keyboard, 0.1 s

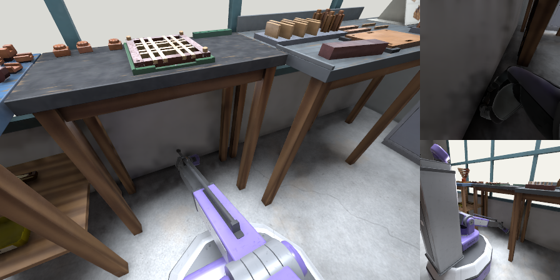R -130 986 844, -25 82 51, 90 0 44, 18, tips 15 22 122, 16 73 123, 7 36 87, -8 32 79, -18 33 71. Base. Camera 1000, 0 68 73, 100 0 0

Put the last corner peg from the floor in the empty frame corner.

> x1 thumb 0 2 0 index 0 -3 0
